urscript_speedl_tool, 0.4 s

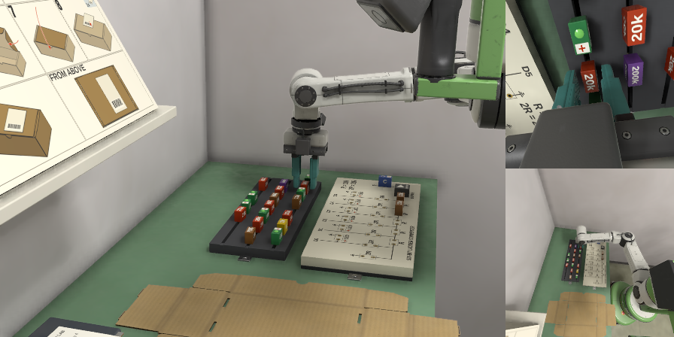R 121 510 1499, 0 100 0, -97 0 25, 29. Base. Camera 530, 0 30 95, 100 0 0

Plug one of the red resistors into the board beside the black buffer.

speedl(in_tool([0.000, 0.002, 0.011, 0.00, 0.00, 0.00]), a=5)
rq_move(255)
set_base([0.000, 0.000, 0.000])
